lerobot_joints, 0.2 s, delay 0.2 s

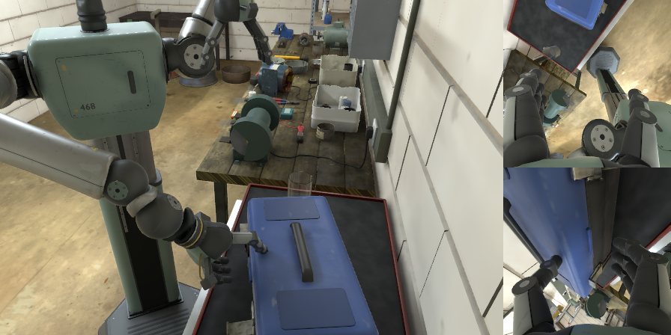R joints 98 3 -114 72 -29 28 -80, 578 194 1122, -8 64 -76, -28 -75 -60, 78, tips 0 -49 145, 23 47 147, 0 47 147, -23 47 147. L joints 17 146 28 126 -81 71 -131, 289 292 1455, 0 0 -100, 0 -100 0, 126, tips 0 76 145, 23 -74 147, 0 -74 147, -23 -74 147. Torso joints 894. Camera 1087 12 1687, -79 31 -53, 37 93 0
{"right_j1.pos": 97.7, "right_j2.pos": 3.4, "right_j3.pos": -114.0, "right_j4.pos": 72.0, "right_j5.pos": -28.6, "right_j6.pos": 28.4, "right_j7.pos": -80.0, "right_grip.pos": 62, "right_thumb_x.pos": 0.0, "right_thumb_y.pos": -49.0, "right_thumb_z.pos": 144.9, "right_index_x.pos": 23.0, "right_index_y.pos": 47.0, "right_index_z.pos": 146.9, "right_middle_x.pos": 0.0, "right_middle_y.pos": 46.8, "right_middle_z.pos": 146.7, "right_ring_x.pos": -23.0, "right_ring_y.pos": 47.2, "right_ring_z.pos": 146.8, "left_j1.pos": 17.3, "left_j2.pos": 146.1, "left_j3.pos": 28.2, "left_j4.pos": 126.2, "left_j5.pos": -80.5, "left_j6.pos": 70.7, "left_j7.pos": -130.8, "left_grip.pos": 100, "left_thumb_x.pos": 0.0, "left_thumb_y.pos": 75.7, "left_thumb_z.pos": 144.9, "left_index_x.pos": 23.0, "left_index_y.pos": -74.1, "left_index_z.pos": 146.5, "left_middle_x.pos": 0.0, "left_middle_y.pos": -74.1, "left_middle_z.pos": 146.5, "left_ring_x.pos": -23.0, "left_ring_y.pos": -74.1, "left_ring_z.pos": 146.5, "t1.pos": 893.8}

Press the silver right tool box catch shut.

{"right_j1.pos": 103.0, "right_j2.pos": -5.4, "right_j3.pos": -115.6, "right_j4.pos": 67.8, "right_j5.pos": -39.0, "right_j6.pos": 26.0, "right_j7.pos": -71.4, "right_grip.pos": 62, "right_thumb_x.pos": 0.0, "right_thumb_y.pos": -48.6, "right_thumb_z.pos": 145.0, "right_index_x.pos": 23.0, "right_index_y.pos": 46.6, "right_index_z.pos": 146.4, "right_middle_x.pos": 0.0, "right_middle_y.pos": 46.6, "right_middle_z.pos": 146.7, "right_ring_x.pos": -23.0, "right_ring_y.pos": 47.4, "right_ring_z.pos": 146.8, "left_j1.pos": 17.1, "left_j2.pos": 146.1, "left_j3.pos": 28.1, "left_j4.pos": 126.0, "left_j5.pos": -80.4, "left_j6.pos": 70.6, "left_j7.pos": -130.8, "left_grip.pos": 100, "left_thumb_x.pos": 0.0, "left_thumb_y.pos": 75.7, "left_thumb_z.pos": 144.9, "left_index_x.pos": 23.0, "left_index_y.pos": -74.1, "left_index_z.pos": 146.5, "left_middle_x.pos": 0.0, "left_middle_y.pos": -74.1, "left_middle_z.pos": 146.5, "left_ring_x.pos": -23.0, "left_ring_y.pos": -74.1, "left_ring_z.pos": 146.5, "t1.pos": 893.6}
